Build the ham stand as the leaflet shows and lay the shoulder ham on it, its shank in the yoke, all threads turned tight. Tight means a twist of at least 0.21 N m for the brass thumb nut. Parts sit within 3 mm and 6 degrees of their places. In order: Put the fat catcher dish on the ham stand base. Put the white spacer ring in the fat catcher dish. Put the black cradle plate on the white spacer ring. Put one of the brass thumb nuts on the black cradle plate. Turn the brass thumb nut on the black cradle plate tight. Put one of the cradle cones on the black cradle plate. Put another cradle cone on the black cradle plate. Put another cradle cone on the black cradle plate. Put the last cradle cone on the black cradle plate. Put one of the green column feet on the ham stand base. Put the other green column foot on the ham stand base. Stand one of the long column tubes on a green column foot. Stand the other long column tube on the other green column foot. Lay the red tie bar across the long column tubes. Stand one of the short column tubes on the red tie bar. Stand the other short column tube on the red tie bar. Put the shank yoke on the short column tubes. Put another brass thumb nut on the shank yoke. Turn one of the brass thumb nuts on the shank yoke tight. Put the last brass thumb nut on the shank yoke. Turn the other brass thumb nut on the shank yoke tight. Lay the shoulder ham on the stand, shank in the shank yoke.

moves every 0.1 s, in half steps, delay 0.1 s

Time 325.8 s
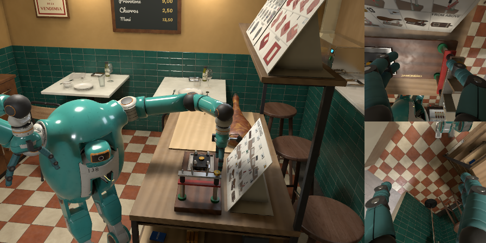C525 R378645455500600500571500570126t500425646i512574647m488574647e306597471 L544677524499600500491500400091t500551647i512442646m488442646e512634589

L488500467t500509499
L469500486t500506499
L466500498t500504499
L480500503
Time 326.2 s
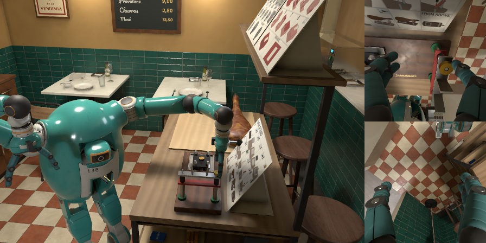C525 R378645455500600500572500570126t500425646i512574647m488574647e305597471 L539677519500600500491500400103t500562645i512442646m488442646e511634586

Lt500499500
Lt500497501
hold
L489500509t500496501e499492514
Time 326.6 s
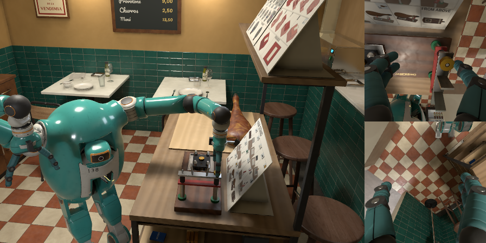C525 R378645455500600500572500570126t500425646i512574647m488574647e305597471 L539677519500600500491500400104t500563645i512442646m488442646e511634587

L473500525t500495501
L472498539t500494501
L488502543t500492501
L512500533t500491501
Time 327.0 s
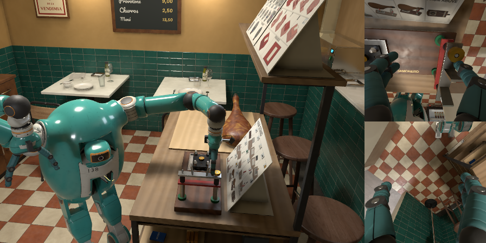C525 R378646455500600500572500570126t500425646i512574647m488574647e305596471 L534677526500600500491500400102t500561645i512442646m488442646e512632595

L535502516t500493501
L544502492t500500501
L548502473t500504500
L534502462t500507499
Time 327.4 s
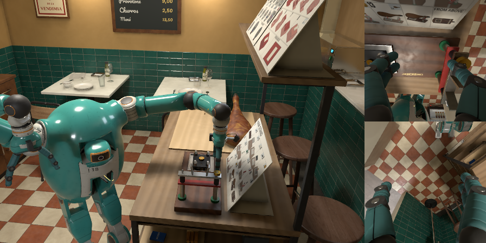C525 R378645455500600500571500570126t500425646i512574647m488574647e305596471 L542677526499600500491500400091t500550647i512442646m488442646e512633592

L514500457t500511498
L490498465t500511498
L467500484
L456500508t500501500
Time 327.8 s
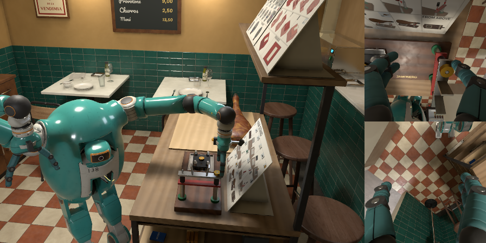C525 R378646455500600500572500570126t500425646i512574647m488574647e305596471 L541677519500600500491500400102t500562645i512442646m488442646e511633586

L457500526t500498500
L468500536t500495501
L486500541t500492501
L510500533t500491502
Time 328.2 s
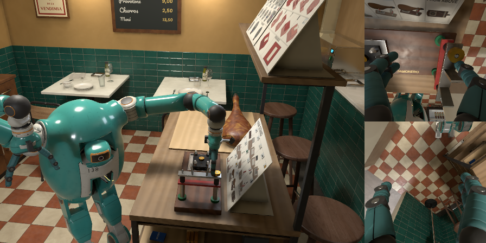C525 R378645455500600500572500570126t500425646i512574647m488574647e305596471 L534677525500600500491500400104t500563645i512442646m488442646e512633595

L535502516
L546502495
L551502475
L536500460t500505499
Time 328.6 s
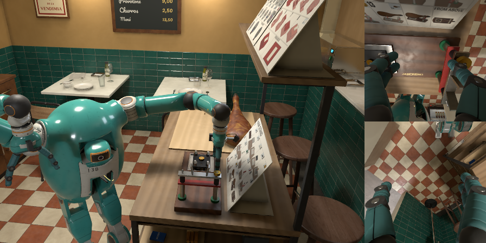C525 R378645455500600500571500570126t500425646i512574647m488574647e305596471 L542677526500600500491500400091t500551647i512442646m488442646e512633592

L515500455t500508499
L488498465t500509499
L467500486t500506499
L458500508
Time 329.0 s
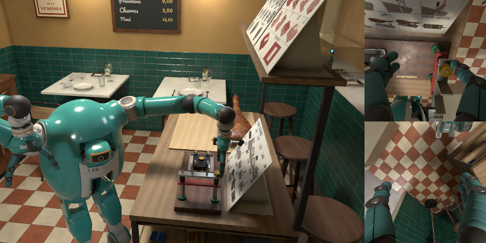C525 R378646455500600500572500570126t500425646i512574647m488574647e305596471 L541677519500600500491500400101t500560645i512442646m488442646e511633586

L456500528
L466500538t500496501
L486500541t500493501
L510500533t500492502
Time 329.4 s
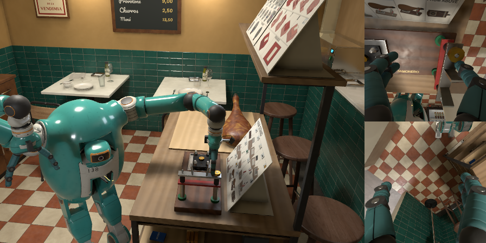C525 R378645455500600500572500570126t500425646i512574647m488574647e305596471 L534677526500600500491500400104t500563645i512442646m488442646e512633595

L535500516t500494501
L546500493t500497501
L554502473t500501500
L536502460t500506499
